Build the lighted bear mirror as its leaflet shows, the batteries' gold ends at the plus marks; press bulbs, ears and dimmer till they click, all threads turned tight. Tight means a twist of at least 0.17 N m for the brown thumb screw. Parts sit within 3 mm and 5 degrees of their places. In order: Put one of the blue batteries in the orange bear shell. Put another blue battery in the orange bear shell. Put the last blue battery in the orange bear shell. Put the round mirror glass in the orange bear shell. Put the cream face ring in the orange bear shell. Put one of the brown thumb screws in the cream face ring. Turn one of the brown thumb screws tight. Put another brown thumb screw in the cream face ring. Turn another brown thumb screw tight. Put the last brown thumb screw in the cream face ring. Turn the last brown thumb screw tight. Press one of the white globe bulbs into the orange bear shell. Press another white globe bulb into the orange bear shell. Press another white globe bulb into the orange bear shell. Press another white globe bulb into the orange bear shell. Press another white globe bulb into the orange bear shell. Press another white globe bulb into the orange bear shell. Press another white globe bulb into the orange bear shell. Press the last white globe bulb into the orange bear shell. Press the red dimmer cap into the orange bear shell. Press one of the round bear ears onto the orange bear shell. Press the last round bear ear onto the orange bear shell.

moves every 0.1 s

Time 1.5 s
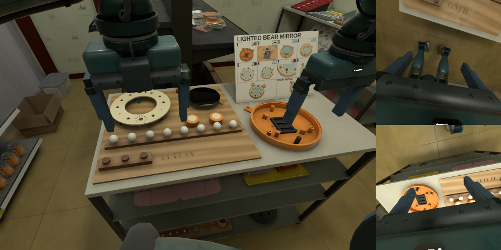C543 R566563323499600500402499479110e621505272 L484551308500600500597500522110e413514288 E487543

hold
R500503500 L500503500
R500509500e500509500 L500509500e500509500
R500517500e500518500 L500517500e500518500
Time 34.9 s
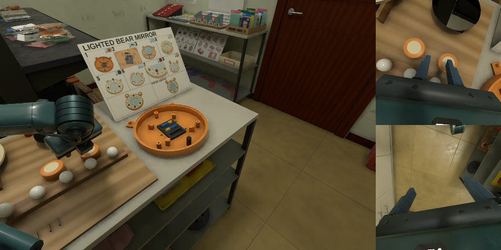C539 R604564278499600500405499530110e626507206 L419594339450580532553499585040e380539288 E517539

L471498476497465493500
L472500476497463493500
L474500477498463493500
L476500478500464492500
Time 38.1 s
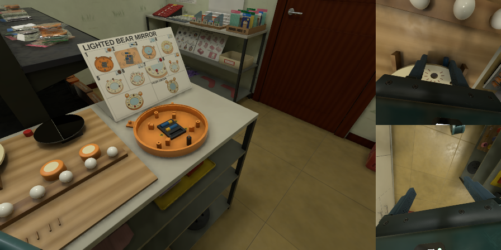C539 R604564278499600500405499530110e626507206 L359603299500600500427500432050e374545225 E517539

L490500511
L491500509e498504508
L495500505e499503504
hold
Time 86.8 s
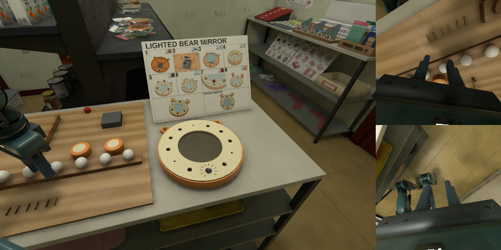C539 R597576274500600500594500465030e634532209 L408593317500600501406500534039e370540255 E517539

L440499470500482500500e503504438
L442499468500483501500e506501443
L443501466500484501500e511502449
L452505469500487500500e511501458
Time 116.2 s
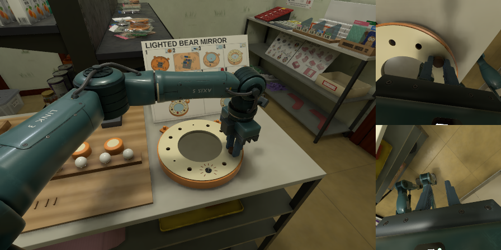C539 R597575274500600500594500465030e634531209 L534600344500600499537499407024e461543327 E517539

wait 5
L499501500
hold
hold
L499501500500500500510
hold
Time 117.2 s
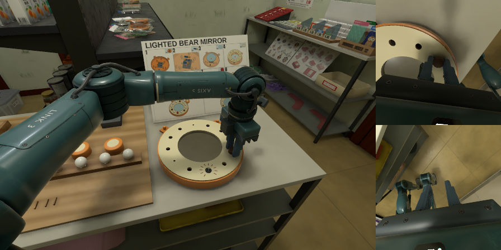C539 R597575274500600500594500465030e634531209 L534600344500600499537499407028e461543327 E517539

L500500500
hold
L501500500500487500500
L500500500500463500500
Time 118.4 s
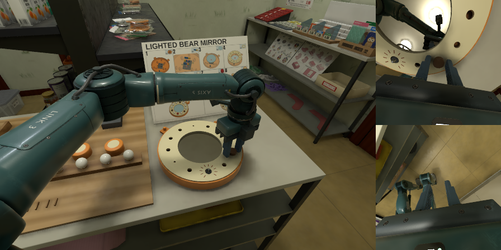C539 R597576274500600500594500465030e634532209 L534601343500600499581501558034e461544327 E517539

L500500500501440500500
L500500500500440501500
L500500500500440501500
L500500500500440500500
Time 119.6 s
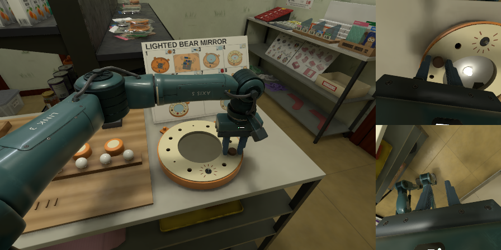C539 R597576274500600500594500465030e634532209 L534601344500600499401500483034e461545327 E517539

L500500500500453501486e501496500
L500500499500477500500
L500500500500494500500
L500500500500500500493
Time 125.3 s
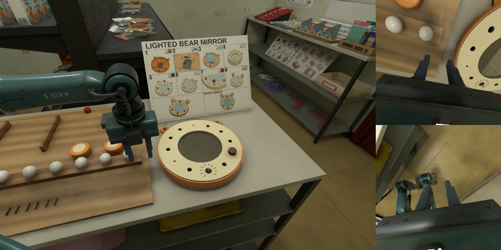C539 R597576274500600500594500465030e634532209 L469594333501600500596499528039e397540309 E517539

L439499484499450501500
L439499484499450501500
L440500483499450501500
L439500482499450501500
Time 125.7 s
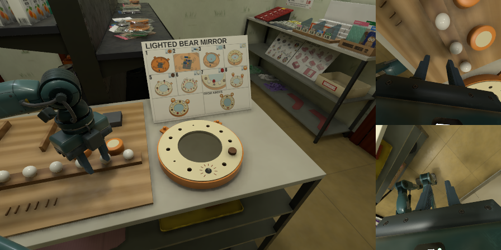C539 R597576274500600500594500465030e634532209 L439594325501600500542500591039e379541286 E517539

L440499481500451500500
L441499481500451500500
Re500500501 L441499480499452501500e489504438
L441500479499453501500e495506441
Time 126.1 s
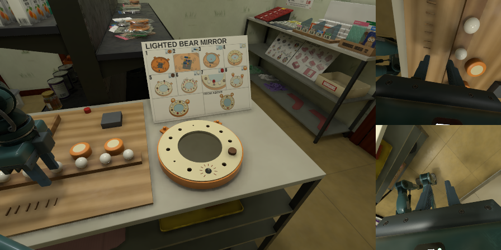C539 R597576274500600500594500465030e634532209 L413594316501600500471500596039e371541257 E517539

L441500479499453500500e500504445
L441500477499454501500e504503449
L441499476500456501500
L442500476500459501500
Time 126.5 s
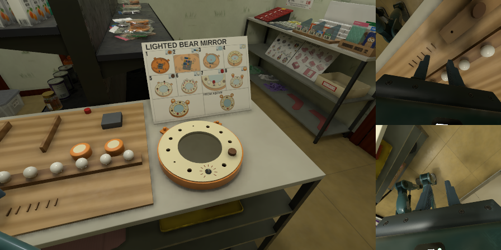C539 R597577274500600500594500465030e634532209 L388594306501600501418501557039e372543235 E517539

L442501476499460501500e508499466
Re500501500 L444501476499463501500e508502473
L453505479500470501500e507502481
L466512485500480500500e505501487
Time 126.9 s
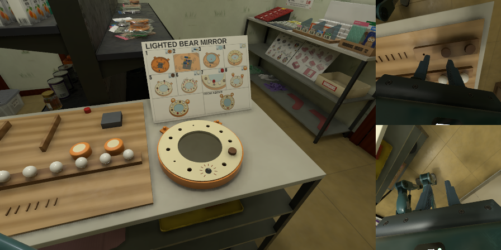C539 R597576274500600500594500465030e634532209 L366595296501600500400501510039e376543222 E517539

L481514491500490500500
L493506497500496501500
hold
hold
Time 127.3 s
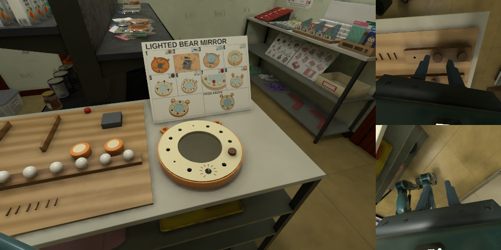C539 R597576274500600500594500465030e634532209 L363598295501600500400501504039e376544220 E517539

L500500501500501500500
hold
hold
L501505500500489500500
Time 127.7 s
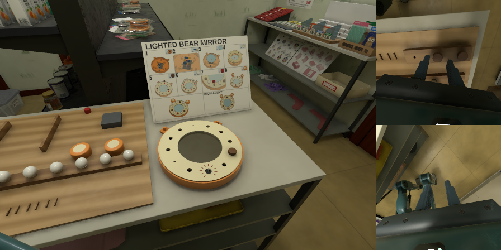C539 R597576274500600500594500465030e634532209 L363598295501600500400501503039e376544221 E517539

L502510499500479500500
L502512499500481500500e501503497
L501512499500489500492e501506498
L500508500
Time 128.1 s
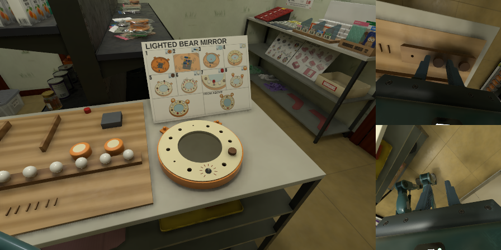C539 R597576274500600500594500465030e634532209 L363604294501600501402501479033e376545220 E517539

L500503501500499500500
L500500500500500500492
hold
L500500500500500500492
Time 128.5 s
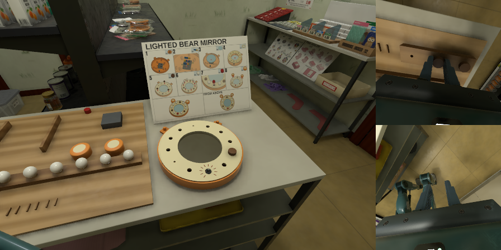C539 R597576274500600500594500465030e634532209 L363604295501600501402501479024e376545220 E517539

L500500500
L500500500500500500492
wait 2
L500482500
L503465502
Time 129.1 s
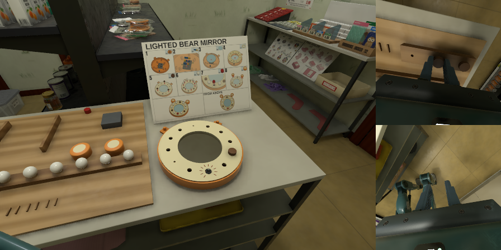C539 R597576274500600500594500465030e634532209 L363601295501600501402501479023e376545220 E517539

L517467510500497500500e497496506
L533479519500493500500e494500515
L545489526499489500500e491499524
L552496529499485500500e489496533
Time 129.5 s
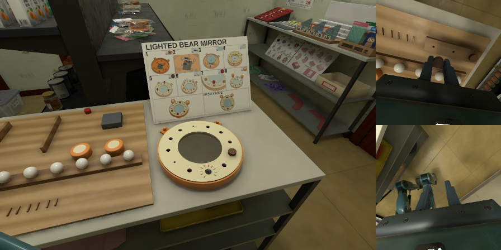C539 R597577274500600500594500465030e634532209 L376591302500600501405500469023e374544227 E517539

L555499530500483500500e491498541
L556500531500481499500e491499545
L555499532500480499500e494497551
L555500531500480500500
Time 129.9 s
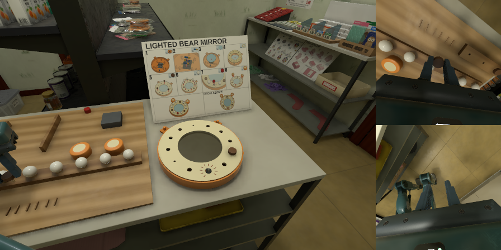C539 R597576274500600500594500465030e634532209 L399590315500600500416500445023e370541246 E517539

L555499531500480500500
L555500530500479500500
L554500530500478500500
L553500531500478500500
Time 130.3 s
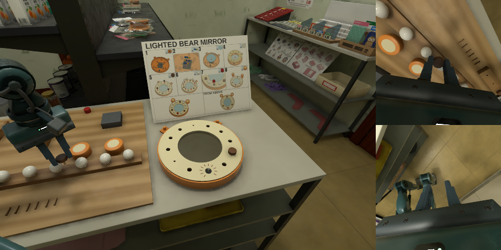C539 R597576274500600500594500465030e634532209 L423590329499600500437500422023e373540273 E517539

L555499531500478499500
L555499531500478499500
Re500500500 L554500531501479500500e535496553
L554500531501479500500
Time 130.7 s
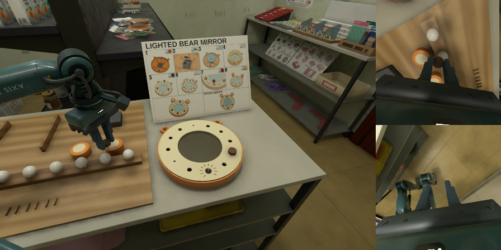C539 R597576274500600500594500465030e634532209 L447590342500600500465500406023e387540298 E517539

L554499532501479500500
L555500532500479500500
L555499532501479500500
L555499531501480500500
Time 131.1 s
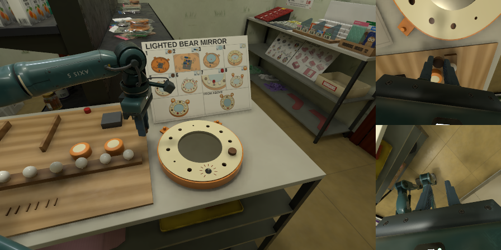C539 R597576274500600500594500465030e634532209 L471589356500600499495499400023e407540316 E517539

L554499532501482500500
L554500532501484499500
L554501532501487499500
L550502530501490500500
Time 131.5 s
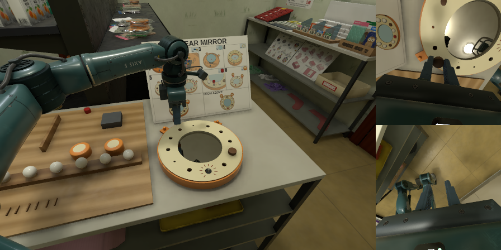C539 R597576274500600500594500465030e634532209 L495589369500600499519499402023e433540326 E517539

L537508523501489500500
L524513515502488500500
L510511508501492500500
hold
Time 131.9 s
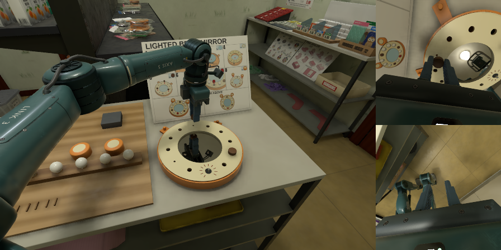C539 R597576274500600500594500465030e634532209 L506593376500600500533500406023e449541328 E517539

hold
hold
hold
L499504501
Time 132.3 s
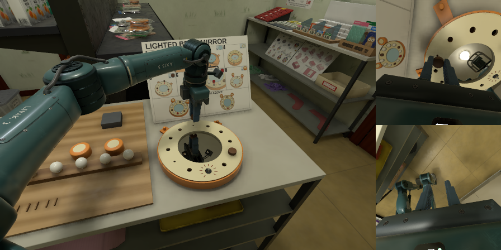C539 R597576274500600500594500465030e634532209 L506594376500600500533500406023e448541328 E517539

L498507501
L498508501
L499507501
L500506500
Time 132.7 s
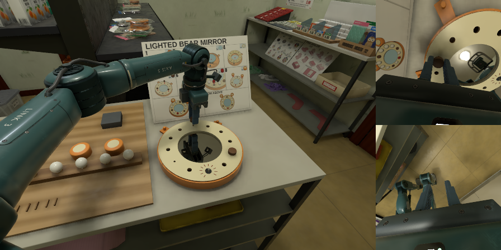C539 R597576274500600500594500465030e634532209 L506597376500600500533500406023e448543328 E517539

L500506500
L500505500
L500505500
L500505500
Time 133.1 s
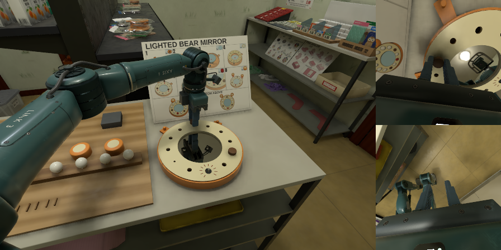C539 R597576274500600500594500465030e634532209 L506599376500600500533500406023e448544328 E517539

L500505500
hold
hold
hold
L500501500
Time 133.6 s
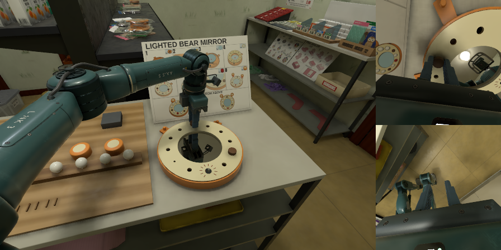C539 R597576274500600500594500465030e634532209 L506600376500600500533500406024e448544328 E517539

L500502500501504499500
L500502500500524499500
L500502500500547500500
L500502500500558501500
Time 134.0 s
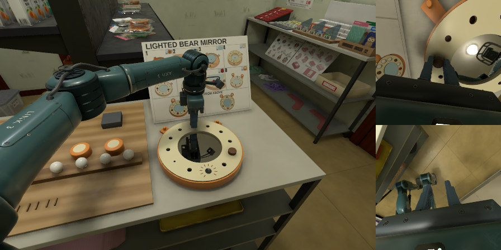C539 R597576274500600500594500465030e634532209 L506600376501600500499500400024e448544328 E517539

L500502500500560501500
L500502501500560500500
L500502501500561500500
L500502501500560500500
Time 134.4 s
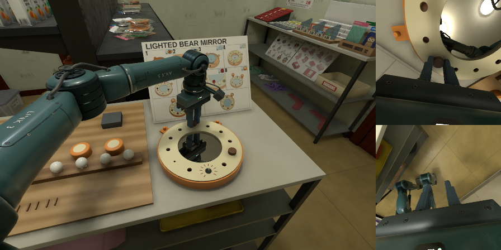C539 R597576274500600500594500465030e634532210 L506600376501600500422500438024e448544328 E517539

L500502501500560500500
L500502501501560500500
L501502501501561500500
L501502501500561500500
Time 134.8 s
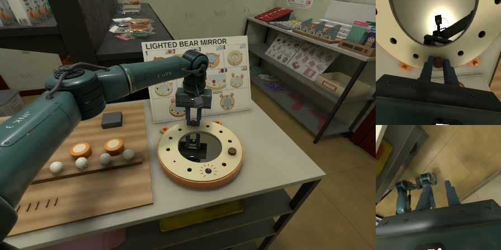C539 R597576274500600500594500465030e634532210 L506601376501600500402501521024e448544328 E517539

L501502501500560500500
L501502501501560500500
L501502501501561500500
L501502501500560500500
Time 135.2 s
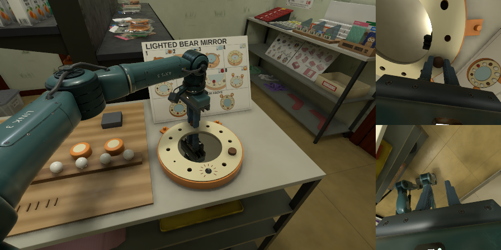C539 R597576274500600500594500465030e634532209 L505601376501600500454501589024e448544328 E517539

L501502501500561500500
L501502501501561500500
L501502500501560500500
L501502500500560500500
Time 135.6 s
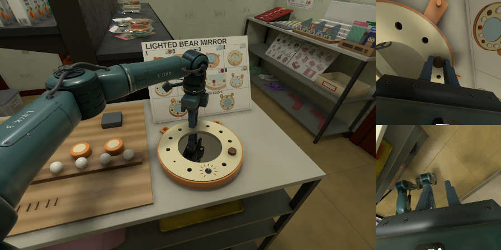C539 R597576274500600500594500465030e634532209 L505601376500600500540500591024e448544328 E517539

L501502500500561500500
L501502500500560500500
L501502500500560500500
L501502500500561500500
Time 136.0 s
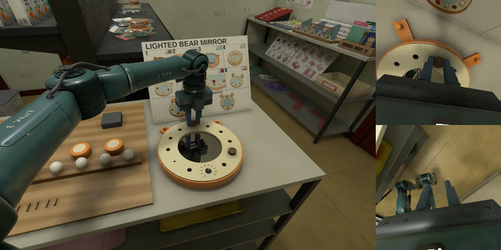C539 R597576274500600500594500465030e634532209 L506601376500600500596500527024e448544328 E517539

L501502500500561500500
L501502500500561500500
L501502500500557500500
L501502500500536500500
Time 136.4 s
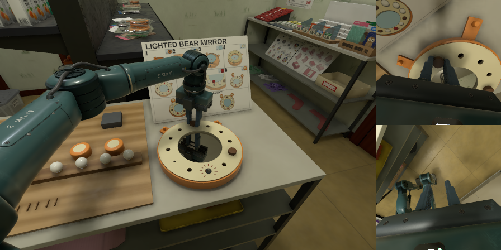C539 R597576274500600500594500465030e634532209 L506601376501600500588499452024e448544328 E517539

L500502500500514500500
hold
hold
L500502500500500500510
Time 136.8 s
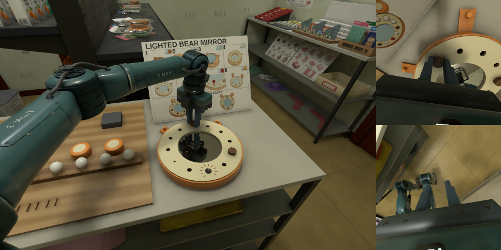C539 R597576274500600500594500465030e634532209 L506601376501600500575499434023e448544328 E517539

hold
hold
hold
L500500500500496500500
